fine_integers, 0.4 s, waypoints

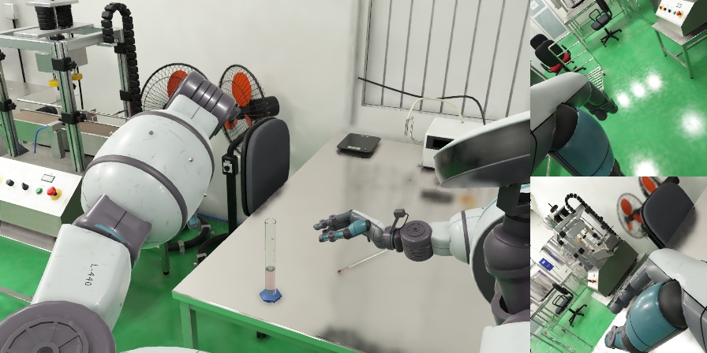R 578 -563 197, 81 54 -21, 56 -83 1, 11, tips 21 38 156, 30 83 158, 7 55 143. L 710 -27 498, 0 0 -100, -100 0 0, 119, tips 22 14 152, 30 -130 154, 6 -130 154. Camera 168 636 957, 40 -81 -42, -90 -44 -1
57803,-56281,19720,-21045,-6515,-16981,1093,2104,3759,15561,2982,8305,15849,670,5479,14346,71000,-2728,49790,22216,-22209,5,11900,2151,1355,15194,2991,-12964,15358,581,-13016,15447

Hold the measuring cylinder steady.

57794,-56319,19696,-20992,-6508,-17026,8330,2106,-1424,15229,2160,12998,15294,870,5379,9446,71025,-2772,49767,22216,-22209,11,11900,2152,1355,15194,2991,-12964,15358,581,-13016,15447
